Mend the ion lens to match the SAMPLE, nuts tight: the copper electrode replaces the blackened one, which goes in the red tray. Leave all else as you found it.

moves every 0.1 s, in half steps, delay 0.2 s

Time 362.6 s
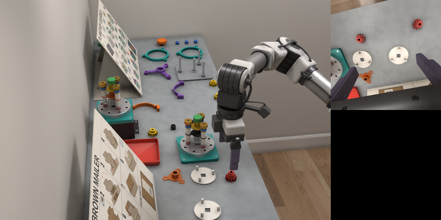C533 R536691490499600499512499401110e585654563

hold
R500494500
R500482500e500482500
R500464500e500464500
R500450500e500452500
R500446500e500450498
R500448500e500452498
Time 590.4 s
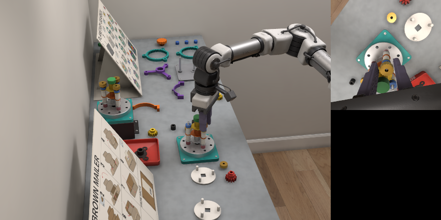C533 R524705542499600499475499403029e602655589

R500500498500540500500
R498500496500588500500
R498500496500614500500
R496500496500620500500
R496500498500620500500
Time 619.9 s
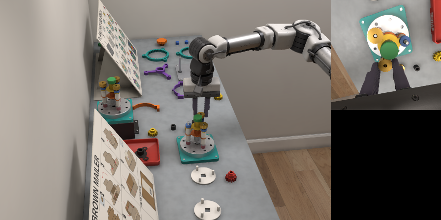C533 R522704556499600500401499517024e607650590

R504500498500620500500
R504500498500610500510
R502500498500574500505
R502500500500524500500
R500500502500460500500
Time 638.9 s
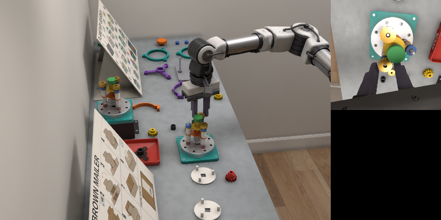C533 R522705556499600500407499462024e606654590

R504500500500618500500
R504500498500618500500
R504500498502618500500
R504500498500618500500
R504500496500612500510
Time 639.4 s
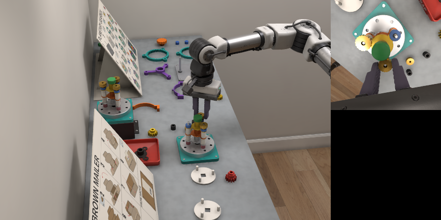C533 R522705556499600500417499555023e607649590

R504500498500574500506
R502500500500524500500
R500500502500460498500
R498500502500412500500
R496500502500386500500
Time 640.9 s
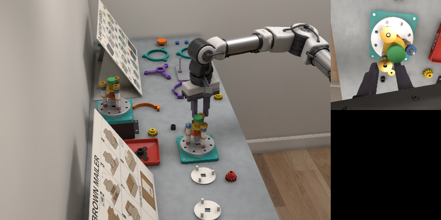C533 R522705556500600500407500462024e606654590

R504500500500620500500
R504500498500618500500
R504500498500618500500e508486500
R504500496500618500500
R504500496502612500510
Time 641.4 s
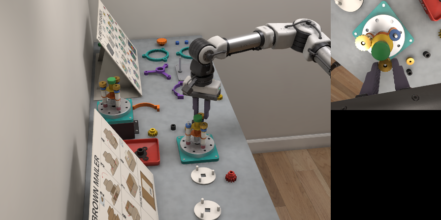C533 R523705556499600500417500555023e607649590

R502500498502574500506
hold
R502500500500506500500
R500500500
hold
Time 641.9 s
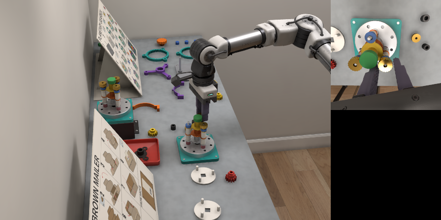C533 R523705556499600500466500594029e608647589

hold
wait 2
R500500502500454500500
R498500502500406500500
R496500504500382500500
R496500502500382500500
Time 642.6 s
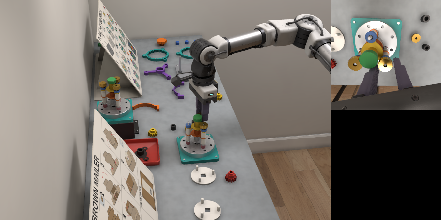C533 R523705556499600500448500586029e608648590

R496500502500382500500
R496500500500380500500
R496500500500380500500
R496500500500388500485
R498500500500428500500
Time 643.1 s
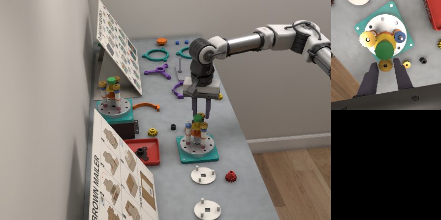C533 R522705556499600500400499499029e606653590

R498500500500478500500
R502500500500542500500
R504500502500588500500
R504500500500614500500
R506500500500618500500
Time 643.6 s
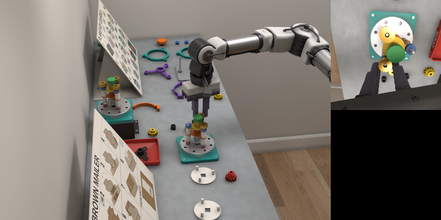C533 R522705556499600500403499477024e606653590

R506500498500618500500
R506500498500618500500
R504500498500620500500
R504500496500612500510e500484496
R502500498500574500506
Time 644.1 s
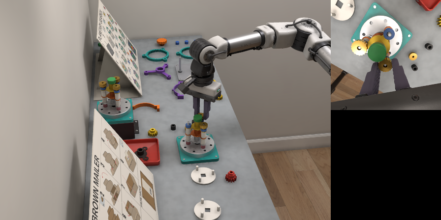C533 R523705556499600500430499571024e608648589

R502500500500522500500
R500500502500460500500
R498500502500412500500
R496500502500386500500
R496500502500380500500
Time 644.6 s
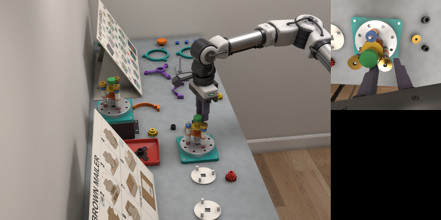C533 R523705556499600500448499586030e608649590

R496500502500380500500
R496502500500380500500
R496500500500382500500
R496500500500390500485
R496500500500428500500
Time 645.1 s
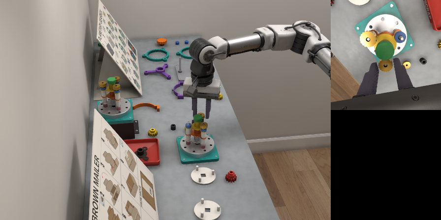C533 R522705556499600500400499499030e606654590

R498500500500478500500
R502500500500540500500
R504500500500588500500
R506500500500614500500
R506500500500618500500
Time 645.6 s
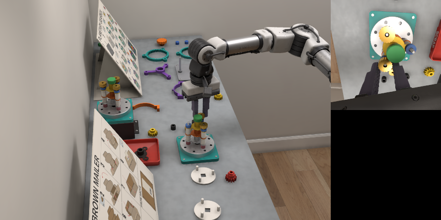C533 R522705556499600500403499477024e606654590

R506500498500618500500
R504500498500618500500
R504500496500618500500
R504500496500612500510
R502500498500574500505
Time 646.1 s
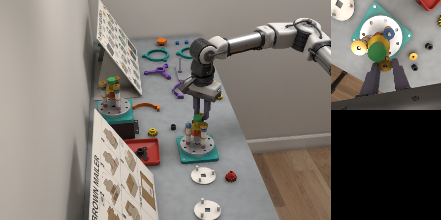C533 R523705556499600500430499571024e608648590

R502500498500524500500
R500500500500460500500
R498500502500412500500
R496500504500386500500
R496500504500380500500
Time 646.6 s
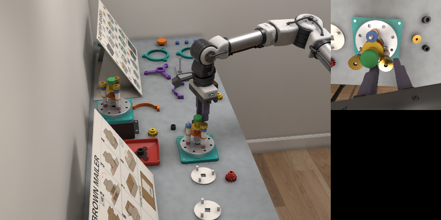C533 R523705556499600500448499586029e608648590

R496500502500380500500
R496500502500380500500
R496500500500382500500
R494500498500390500486
R496500498502428500500
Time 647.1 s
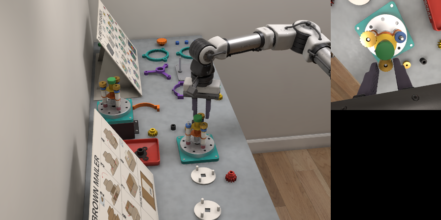C533 R522705557499600500400499499029e607653590

R498500500502478500500
R502500502500540500500
R504500502498588500500
R504500500500614500500e504490500
R506500500500618500500
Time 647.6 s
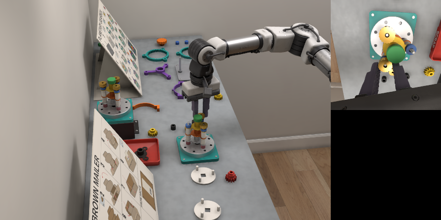C533 R522705556499600500403499477024e606653590

R506500500500618500500
R506500498500618500500
R504500498500618500500
R504500496500612500510
R504500498500574500505
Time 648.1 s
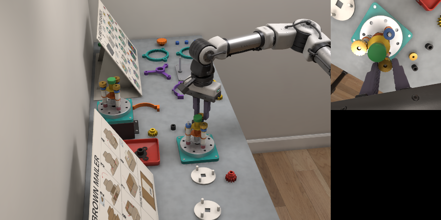C533 R523705556499600500430500571024e607649590

R502500500500524500500
R500500502500460500500
R498500502500412500500
R496500502500386500500
R496500502500380500500
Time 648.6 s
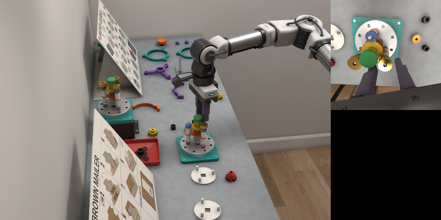C533 R523705556499600500448500586029e608649590

R496500502500380500500
R496500500500380500500
R494500500500382500500
R494500500500390500486
R496500500500428500500
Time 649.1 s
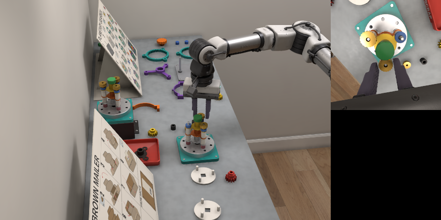C533 R522705556499600500400499499029e606654590

R500500500500478500500
R502500500500540500500
R504500500500588500500
R504500500500614500500
R506500500500618500500
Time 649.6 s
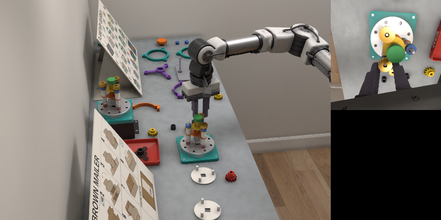C533 R522705556499600500403499477024e606654590

R506500498500618500500
R504500498500618500500
R504500496500620500500e504484498
R504500496500612500510
R502500498500574500505
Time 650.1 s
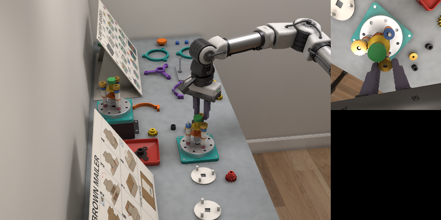C533 R523705556499600500429499571024e607649590

R502500498500532500500
hold
R500500500
hold
hold
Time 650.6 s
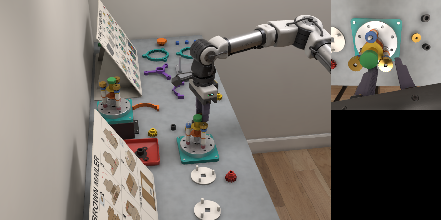C533 R523705555499600500466500594029e608648589

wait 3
R500500502500464500500
R498500502500430500500
R498500502500410500500
R498500502502408500500
R496500502502408500500
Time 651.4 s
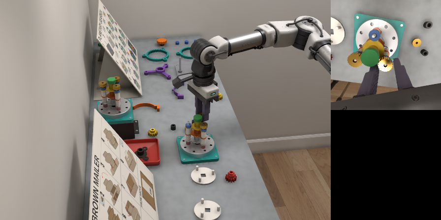C533 R523705556499600500439500579029e607650590

R496500502500410500500
R496500500500410500500
R498500500500414500500
R498500500500444500500
R498500500500476500500
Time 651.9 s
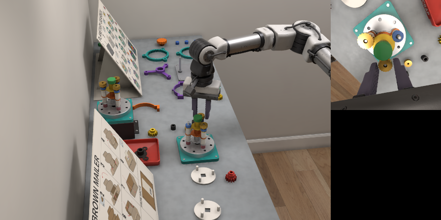C533 R522705556499600500401499512029e607653590

R500500500
R500500500500500500486
hold
hold
hold
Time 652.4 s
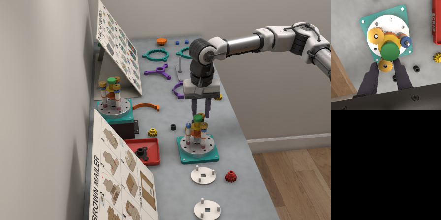C533 R522705556499600500400499494029e606654590

hold
hold
R500500500500506500500
R502500500500530500500
R502500500500558500500
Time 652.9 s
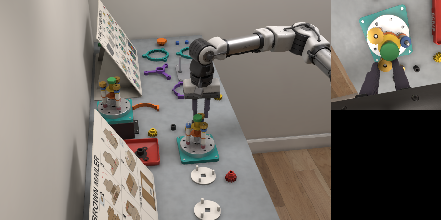C533 R522705556499600500400499495024e606654590

R504500500500574500500
R504500500500578500500
R504500498500578500500
R504500498500578500500
R502500498500578500500
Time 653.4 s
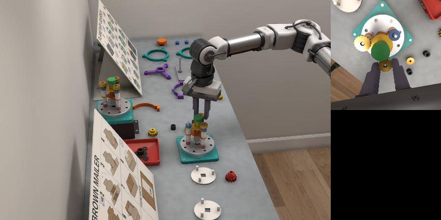C533 R522705556499600500414499551024e607651590

R502500498500574500500
R502500498500550500500
hold
hold
hold
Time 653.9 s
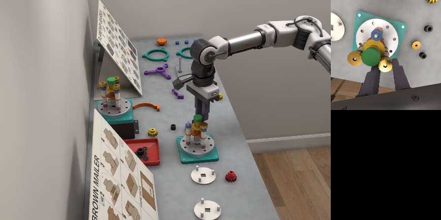C533 R523705556499600501446499584024e608648590

R502500500500526500500
R502500498500544500500
R502500498500538500500
hold
hold
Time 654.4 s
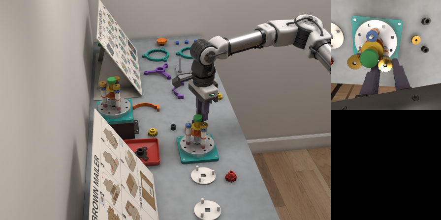C533 R523705556499600501464499593024e608647589

hold
R500500500500502500510
R500500500500502500507
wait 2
R500492500
R500480500
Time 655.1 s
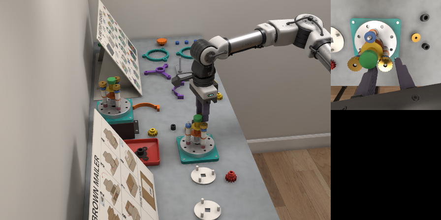C533 R523705556499600501466499594031e608647589

R498466500e500494498
R498456500e500488496
R498458502498494500503
R496466508500488500500
R493480516500482500500
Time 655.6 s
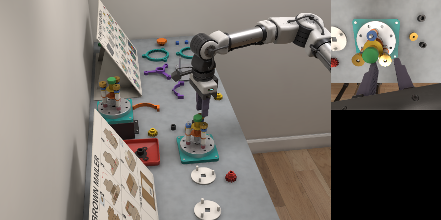C533 R523698556499600501466499594031e608644588

R487490520500474500500
R485498527500468500500
R483500531500464500500
R483500533500462500500
R483500531500462500500
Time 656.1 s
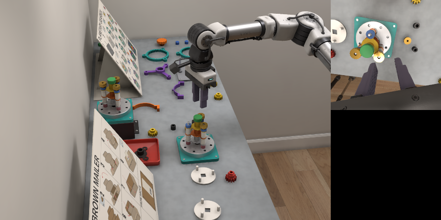C533 R520694561499600500447499585034e607645588

R483500531500462500500
R481500531500462500500
R481502533500462500500
R483504531502462500500
R485514529502466500500
